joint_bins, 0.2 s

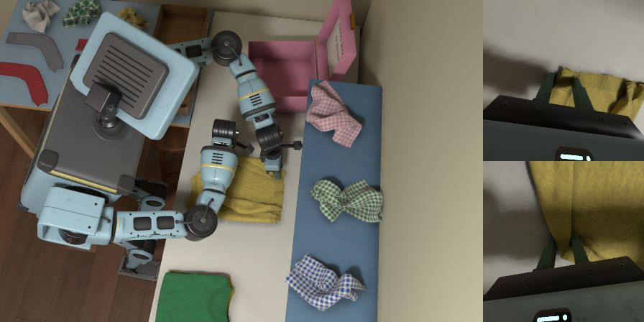R joints 99 -9 -84 83 68 -94 89, 408 141 797, 0 4 -100, 0 -100 -4, 29. L joints 125 25 -114 88 85 -58 65, 593 116 796, 22 -8 -97, -2 -100 8, 35. Torso joints 367. Base. Camera 578 -639 2399, -7 43 -90, 99 13 -1

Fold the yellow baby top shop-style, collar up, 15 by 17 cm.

128 129 128 130 128 127 129 56 128 127 129 127 129 127 128 68 128 128 128 128
